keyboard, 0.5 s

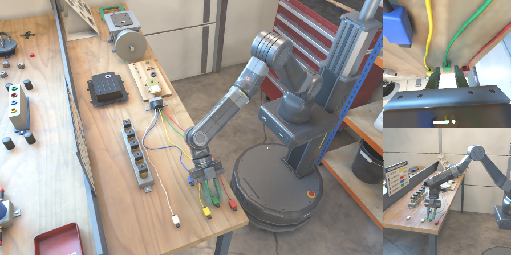R 91 910 541, 31 71 -63, 90 0 44, 32. Base. Camera 932, 1 72 70, 100 -1 0

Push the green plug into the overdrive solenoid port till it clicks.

> d1 f3 s2 x32
